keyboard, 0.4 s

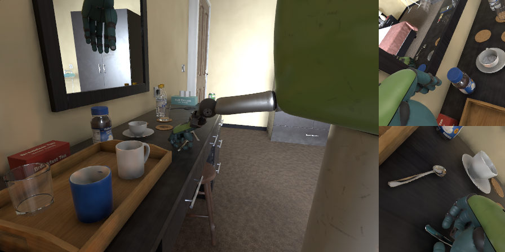R -28 326 764, 0 99 13, -92 -5 38, 12, tips 17 28 106, 18 66 107, 6 44 74, -10 40 66, -21 39 60. L -233 -54 594, 0 100 0, 54 0 -84, 96, tips 15 12 123, 21 -106 124, 4 -106 125, -13 -107 122, -28 -104 102. Camera 324, 1 28 96, 100 -3 0

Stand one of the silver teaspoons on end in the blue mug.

R> f5 x1 thumb 1 2 1 index 0 -3 1
